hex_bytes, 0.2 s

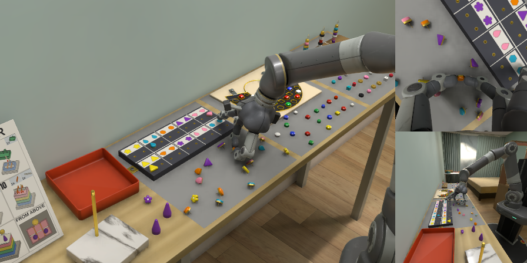R 149 926 1181, -34 94 1, -12 -5 99, 12, tips 0 -20 158, 30 125 157, 0 16 161, -30 125 157. Base. Camera 939, 3 59 81, 100 -5 0

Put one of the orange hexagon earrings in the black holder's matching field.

800800800800800800EF58007DF7F68007D38288008197F58007D9821800800800
